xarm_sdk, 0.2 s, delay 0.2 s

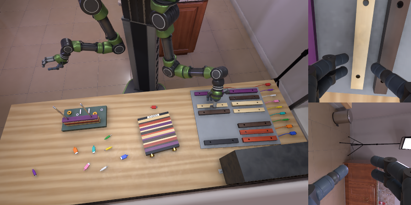R 359 -551 968, 62 -74 -26, 17 -20 97, 34, tips 0 -26 146, 12 25 146, -12 25 146. L 252 614 920, 0 0 -100, 93 37 0, 34, tips 0 26 145, 12 -25 146, -12 -26 147. Base. Camera 878 431 1923, -45 -15 -88, -32 95 0
right.set_servo_cartesian([358.8, -550.8, 968.3, 105.0, 0.2, 40.2])
right.set_gripper_position(231)
right.move_thumb(0.0, -26.5, 145.8)
right.move_index(11.5, 24.9, 146.5)
right.move_middle(-11.5, 24.9, 146.5)
left.set_servo_cartesian([251.6, 613.9, 920.4, -179.8, 0.0, 112.0])
left.set_gripper_position(229)
left.move_thumb(0.0, 26.0, 145.0)
left.move_index(11.5, -24.7, 146.3)
left.move_middle(-11.5, -25.5, 147.1)
base.move(0.0, 0.0, 0.0)

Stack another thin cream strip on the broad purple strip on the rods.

right.set_servo_cartesian([358.8, -550.7, 968.3, 105.0, 0.2, 40.2])
right.set_gripper_position(229)
right.move_thumb(0.0, -26.1, 144.9)
right.move_index(11.5, 24.3, 146.4)
right.move_middle(-11.5, 24.3, 146.4)
left.set_servo_cartesian([253.8, 614.9, 886.5, -180.2, -0.1, 112.0])
left.set_gripper_position(227)
left.move_thumb(0.0, 26.2, 145.0)
left.move_index(11.5, -24.3, 146.3)
left.move_middle(-11.5, -25.1, 146.8)
